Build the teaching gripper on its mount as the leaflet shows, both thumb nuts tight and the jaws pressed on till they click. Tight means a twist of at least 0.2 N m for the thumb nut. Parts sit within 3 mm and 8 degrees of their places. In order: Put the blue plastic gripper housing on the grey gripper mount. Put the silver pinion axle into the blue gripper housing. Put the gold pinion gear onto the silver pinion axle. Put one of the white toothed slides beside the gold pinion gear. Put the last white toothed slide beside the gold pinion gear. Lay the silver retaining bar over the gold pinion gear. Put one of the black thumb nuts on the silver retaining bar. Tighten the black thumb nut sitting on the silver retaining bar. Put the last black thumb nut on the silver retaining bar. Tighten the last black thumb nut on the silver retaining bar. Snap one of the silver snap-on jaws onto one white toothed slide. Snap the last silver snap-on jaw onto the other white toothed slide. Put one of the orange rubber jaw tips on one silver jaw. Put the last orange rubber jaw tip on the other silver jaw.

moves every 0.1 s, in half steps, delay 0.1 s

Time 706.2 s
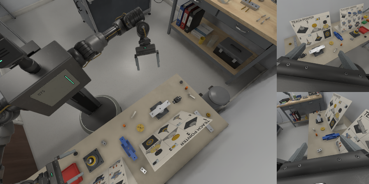C566 R416685233576546546555494416110e309682200 L508663358514553417402520496110e472662458

hold
R500496500 L500496500
R500486500e500486500 L500486500e500486500
R500472500e500472500 L500472500e500472500
R500458500e500460500 L500458500e500460500
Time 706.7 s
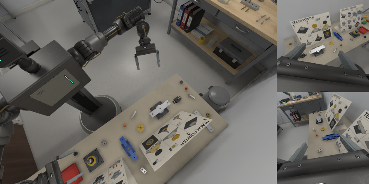C566 R416683233576546546555494416110e309681200 L508661358514553417402520496110e472661457

R498450500e502454498 L498450500e502452498
R498448500e502452498 L498448500e504452498
R500452500e500454500 L500454500e502456498
R500454500e500454500 L500452500e500454500
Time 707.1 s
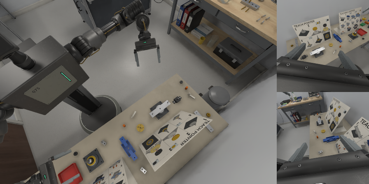C566 R416673233576546546555494416110e310672200 L508651358514553417402520496110e472652457

R500454500e500454500 L500454500e500454500
R500458500e500456500 L500458500e500456500
R500458500e500456500 L500458500e500458500
R500458500e500458500 L500458500e498458500
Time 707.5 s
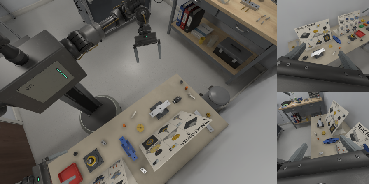C566 R416664233576546546555494416110e310663200 L508642358514553417402520496110e472643457

R500456500e500458500 L500458500e498456500
R500456500e500458500 L498458500e500456500
R500458500e500458500 L498456500e500458500
R500458500e500458500 L500456500e500458500
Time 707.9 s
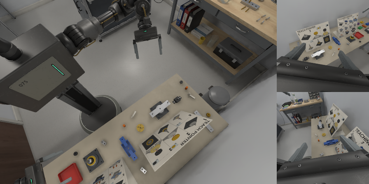C566 R416655233576546546555494416110e310654200 L508633358514553417402520496110e472635457

R500460500e498458500 L500460500e500460500
R500464500e498462502 L500466500e498462502
R498476500e496472502 L500478500e496472502
Re496486502 L500490500
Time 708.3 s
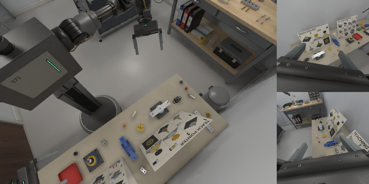C566 R416648233576546546555494416110e310646200 L508626358514553417402520496110e472626457

hold
L500498500
hold
hold
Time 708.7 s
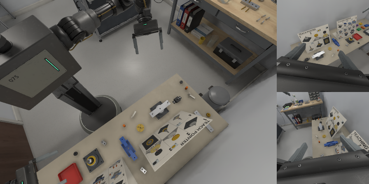C566 R416647233576546546555494416110e309644200 L508625358514553417402520496110e471625458

R500498500
B500500503
B500500509
B500500517
B500500525
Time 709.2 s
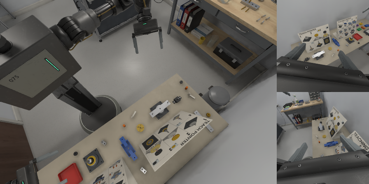C566 R417647234576546547555494417110e311644200 L508625359515553417402520495110e470625459

R502500502 L500500504 B500500533
B500500541
B500500548
R500498502 B500500553
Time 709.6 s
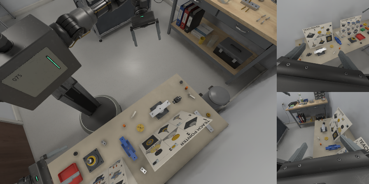C566 R429647241571546554563494423110e326644196 L506625375523553419403520485110e459625470

R500498502 L500500502 B500500560
B500500566
R500500502 B500500569
R500500502 B500500573
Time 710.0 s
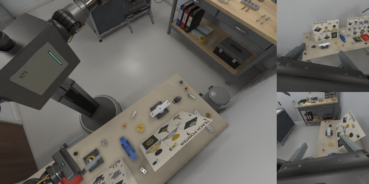C566 R447647256560546566576494435110e354644193 L499625402537553424407520468110e435625486

L498498502 B500500577
B500500580
B500500581
B500500581
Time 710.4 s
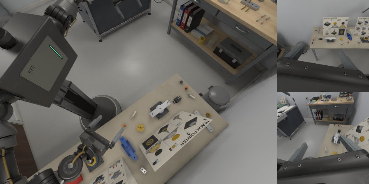C566 R466647280543546578589494455110e390644197 L483625434554553435417520448110e401625501

B500500582
R500498500 B500500582
B500500579
B500500576
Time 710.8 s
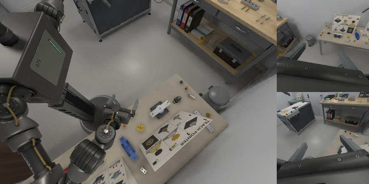C566 R478647306524546586597494476110e427644211 L461625460567553448431520431110e362625508

L500500498 B500500574
B500500569
B500500565
R500500498 B500500561
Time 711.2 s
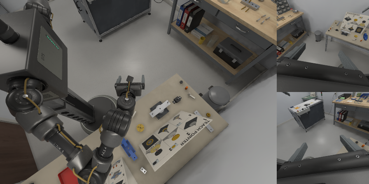C566 R485647339502546589600494501110e456644231 L429625483578553467450520416110e326625506

B500500553
R500500498 B500500547
L502498498 B500500540
R500500496 B500500533
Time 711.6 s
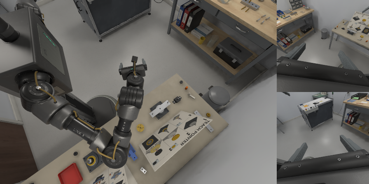C566 R485647361487546588598494518110e474644249 L406625494582553480465520408110e300625499

B500500525
L502500498 B500500517
R502500498 L504500498 B500500509
B502500503
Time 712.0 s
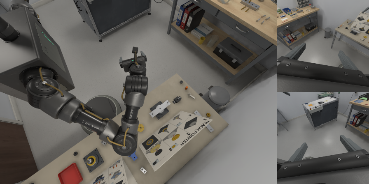C566 R483647371480546587596494526110e482644259 L394625498584553487473520406110e288625494

B508500500
B516500499
B524500499
B532500500
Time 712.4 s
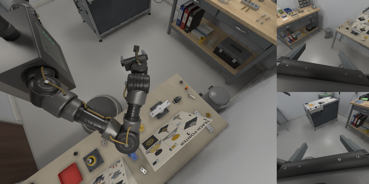C566 R486647373480546587596493526110e485644261 L395625499584553488473520406110e290625495

B540500500
B546500500
B553500500
B556500500
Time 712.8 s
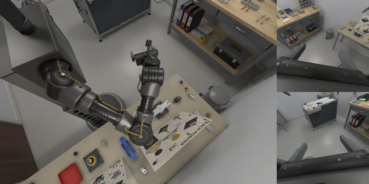C566 R501647382480546587596493526110e500644270 L411625507584553488473520406110e305625504

B562500500
B565500500
B569500500
B569500500
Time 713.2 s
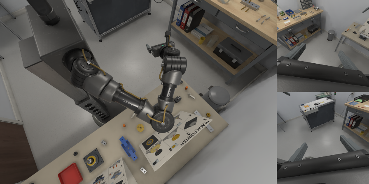C566 R524647395480546587596494526110e523644283 L434625521584553488473520406110e328625517

B570500500
B569500500
B567500500
B565500500
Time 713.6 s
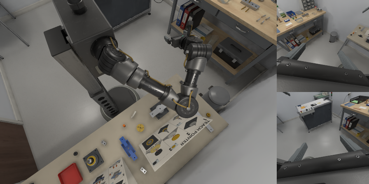C566 R551647410480546587596494526110e550644298 L461625536584553488473520406110e355625532

B561500500
B555500500
B550500500
B545500500
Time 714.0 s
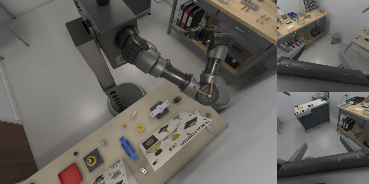C566 R575647424479546587596494526110e573644311 L486625550583554488473520406110e379625545

B538500500
B531500500
B522500500
B514500500
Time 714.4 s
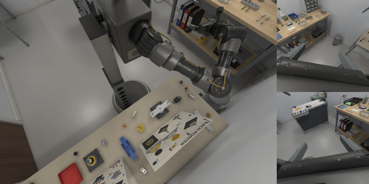C566 R590647432479546587596494526110e588644320 L500625558583554488473520406110e394625554

B506500500
B501500497
B500500490
B500500482
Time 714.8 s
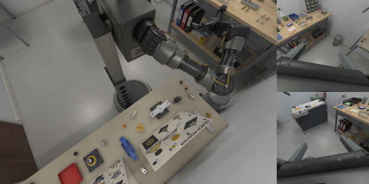C566 R593647434480546587596494526110e591644321 L504625559584553487473520406110e397625556

B500500474
R504502498 L506500500 B500500468
L504500498 B500500461
B500500455
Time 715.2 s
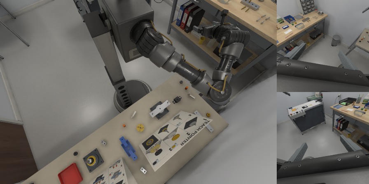C566 R594647426485546588598494520110e585644312 L512625557583553482468520408110e408625560

R498498496 B500500448
B500500443
L502500500 B500500437
L504500498 B500500433
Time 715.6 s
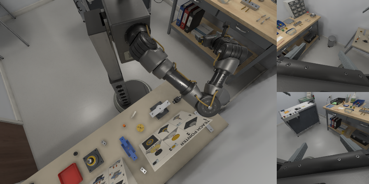C566 R595647403500546589600494503110e568644294 L536625547579553469453520414110e432625567

B500500429
R500500498 B500500425
B500500421
B500500421
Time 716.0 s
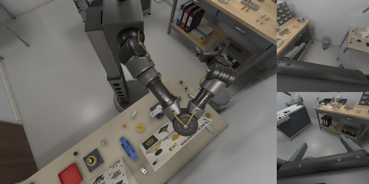C566 R590647375519546587598494482110e540644275 L565625528570553453435520427110e467624570

B500500418
B500500417
B500500417
R498500498 B500500419
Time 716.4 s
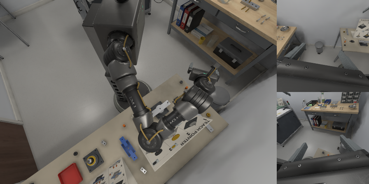C566 R578647345540546579590494458110e504644260 L590625499556553437419520445110e506624565

B500500420
B500500420
B500500424
B500500427
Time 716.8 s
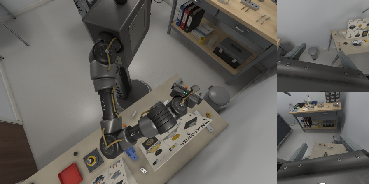C566 R558647319558546567577494437110e465644255 L608625465539553425408520467110e543624550

B500500431
B500500436
R500500502 B500500441
B500500446
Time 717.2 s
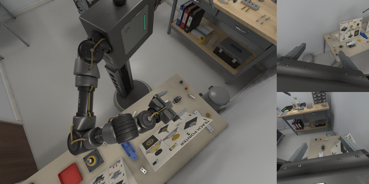C566 R536647301571546553562494422110e432644258 L616625433522554418403520487110e571624530

B500500451
L500498502 B500500459
R502498502 B500500464
B500500472
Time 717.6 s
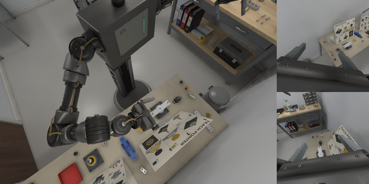C566 R519647292579546542549494413110e410644265 L618625410509554416402520502110e588624512

L500500502 B500500480
B500500487
R502500502 L500500504 B500500494
L500500504
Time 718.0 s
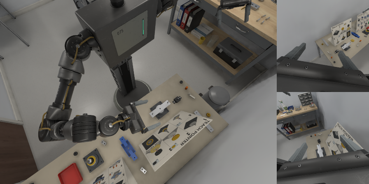C566 R511647288581546536544494410110e400644269 L618625400504554416402520509110e594624504

hold
hold
hold
R494514494500506502467
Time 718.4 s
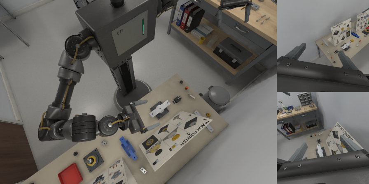C566 R511647288581546536543494410110e400644269 L618625400503553416402520509110e594625503

R487528489500512504500
R480548481498520504500
R474562476498526506500
R468576470499532508500
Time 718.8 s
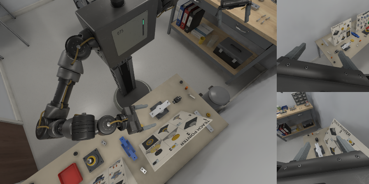C566 R508654286583548528534494406080e396646271 L618625400503553416402520509110e594625503

R463588465499536510500
R461592463499538510500
R459594463501538510500
R457594463501540510500
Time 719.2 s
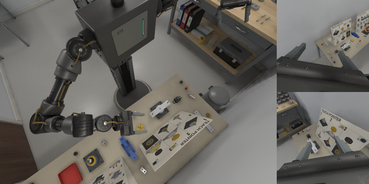C566 R501671279584554507511495401077e385650277 L618625400503553416402520509110e594625504

R457596463503540512500
R457594463503540512500
R457594463503540510500
R457594463503540510500
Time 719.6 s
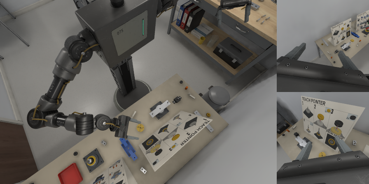C566 R492690271579560485484497401077e376654285 L618625400503553416402520509110e594625504

R455594465505540510500
R455594465505540510500
R455594465505540510500
R457592467505538508500
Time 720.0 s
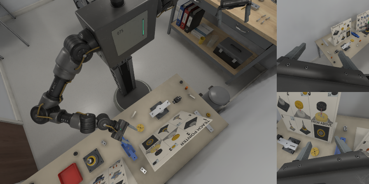C566 R483709264568566467458498409077e372661292 L618625400503553416402520509110e594625504

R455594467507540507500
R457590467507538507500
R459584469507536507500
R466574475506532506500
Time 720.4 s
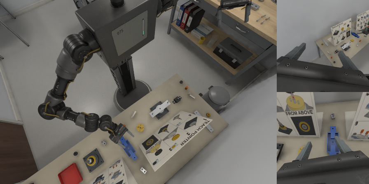C566 R474728258554571454435499424077e372670300 L618625400503553416402520509110e594625504

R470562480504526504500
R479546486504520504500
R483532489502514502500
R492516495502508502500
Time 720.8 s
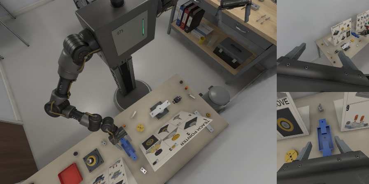C566 R469739254543574449423500436077e374676305 L618625400503553416402520509110e594625503

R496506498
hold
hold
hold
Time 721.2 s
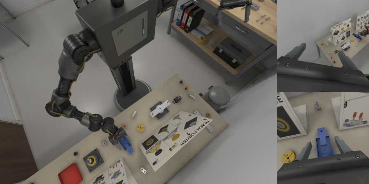C566 R468741253542575448422500437077e375677306 L618625400503553416402520509110e594625503

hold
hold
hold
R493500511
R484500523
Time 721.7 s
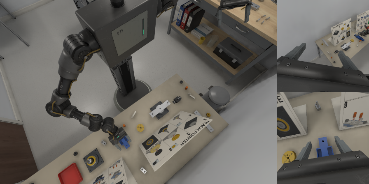C566 R468741253542575448422500437077e375677306 L618625400503553416402520509110e594625503

R473500538
R465500545500502500500
R464500549
R466500547502502500500
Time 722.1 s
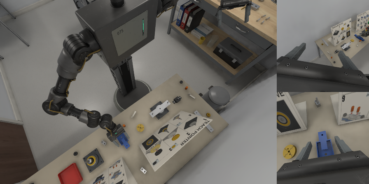C566 R463741260541575448422500438077e370675309 L618625400503553416402520509110e594625503

R473500536502500502500
R480500526
R489500513
R496500506
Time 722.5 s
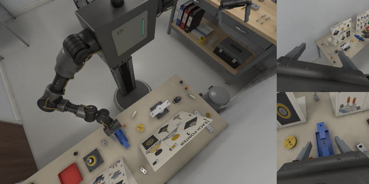C566 R458741267541575449421500438077e364672312 L618625400503553416402520509110e594625504

hold
hold
hold
R504510494
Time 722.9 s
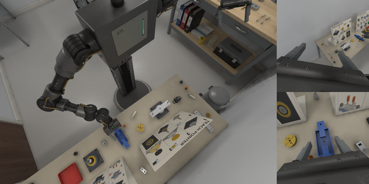C566 R457741268541576449421500438077e364672312 L618625400503553416402520509110e594625503

R509520487
R509526487
R507528489
R504526496
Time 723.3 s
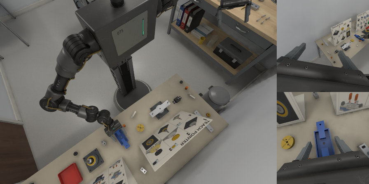C566 R459745266541576449421500438077e366674313 L618625400503553416402520509110e594625503

R502520498
hold
hold
R500500500
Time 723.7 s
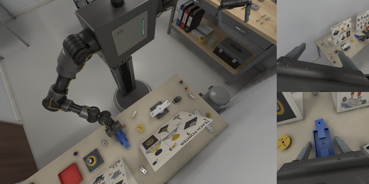C566 R459748266541576449421500438077e367677314 L618625400503553416402520509110e594625503

R500500500500502500460
R500500500500500500460
R500500500500500500460
R498500500500500500460
R500500500500500500460
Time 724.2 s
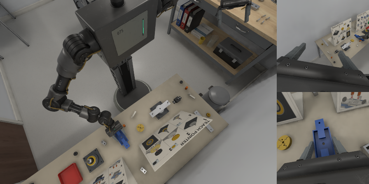C566 R459748266541576449421500438060e368677314 L618625400503553416402520509110e594625503

R500500500500500500490
R500500500500500500490
R500500500500500500490
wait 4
R506484506500496500500
R513466513500490500500
R526448524500480500500
R537444537500470500500
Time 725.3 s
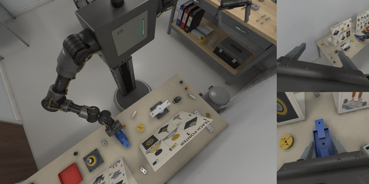C566 R460746267541576449422500437059e367675313 L618625400503553416402520509110e594625503

R546450547500464500500
R550460550500460500500
R554468552500458498500
R552474552500458500500
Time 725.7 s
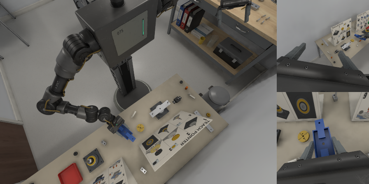C566 R467736274551576458437500422059e367670306 L618625400503553416402520509110e594625503

R552478554500456500500
R552478554502456500500
R552478554502456500500
R550478554500458500500
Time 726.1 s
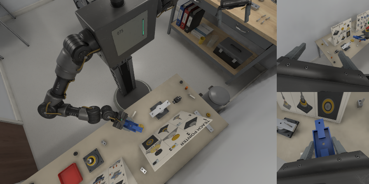C566 R479731286562575477466499406059e371670301 L618625400503553416402520509110e594625503

R550478554500458500500
R548478554500458500500
R548480554502458500500
R548484554502458500500
